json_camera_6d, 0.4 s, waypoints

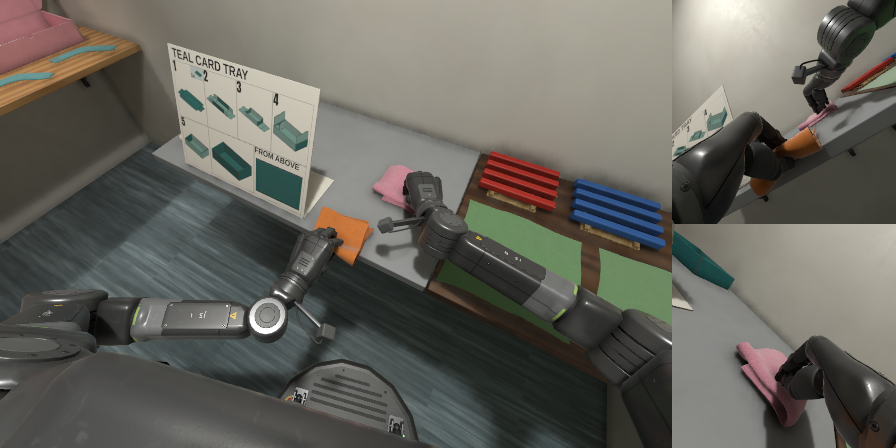R 184 -80 704, 1 2 100, -1 -100 2, 0, tips 11 51 121, 19 48 124, 3 54 126, -12 48 122, -27 49 109. L 0 47 623, 39 -18 90, -30 90 31, 4, tips 15 -35 125, 21 -54 127, 3 -54 127, -13 -49 122, -28 -49 110. Base. Head 14 52. Camera 1357, -1 -57 -82
{"right": {"position": [0.184, -0.080, 0.704], "rotation": [-1.000, 0.011, 0.012, -0.010, -1.000, 0.024], "gripper": 0.000, "thumb": [0.011, 0.051, 0.121], "index": [0.019, 0.048, 0.124], "middle": [0.003, 0.054, 0.126], "ring": [-0.012, 0.048, 0.122], "little": [-0.027, 0.049, 0.109]}, "left": {"position": [0.000, 0.047, 0.623], "rotation": [0.871, 0.392, -0.296, -0.301, 0.902, 0.310], "gripper": 0.004, "thumb": [0.015, -0.035, 0.125], "index": [0.021, -0.054, 0.127], "middle": [0.003, -0.054, 0.127], "ring": [-0.013, -0.049, 0.122], "little": [-0.028, -0.049, 0.110]}, "base": [0.000, 0.000, 0.000], "head": [0.245, 0.909]}

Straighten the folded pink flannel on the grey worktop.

{"right": {"position": [0.190, -0.051, 0.685], "rotation": [-1.000, 0.010, 0.013, -0.010, -1.000, 0.001], "gripper": 0.000, "thumb": [0.019, 0.075, 0.107], "index": [0.020, 0.034, 0.117], "middle": [0.005, 0.043, 0.120], "ring": [-0.012, 0.047, 0.121], "little": [-0.027, 0.049, 0.109]}, "left": {"position": [0.000, 0.048, 0.624], "rotation": [0.871, 0.391, -0.296, -0.301, 0.903, 0.306], "gripper": 0.000, "thumb": [0.020, -0.074, 0.106], "index": [0.019, -0.031, 0.116], "middle": [0.005, -0.041, 0.120], "ring": [-0.013, -0.047, 0.121], "little": [-0.028, -0.049, 0.110]}, "base": [0.000, 0.000, 0.000], "head": [0.249, 0.908]}
